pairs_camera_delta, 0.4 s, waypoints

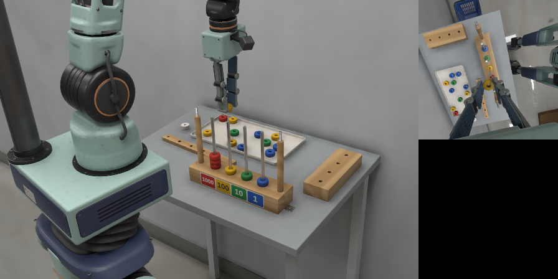R 45 -94 1258, 7 87 49, -61 43 -67, 27. Base. Camera 781, -7 -87 -49

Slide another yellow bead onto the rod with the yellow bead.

position x=+8 y=+94 z=+38 rotation rx=-0.6 ry=+0.8 rz=+0.4 grip=-6 | base forward=+0 left=+0 turn_left=+0.0
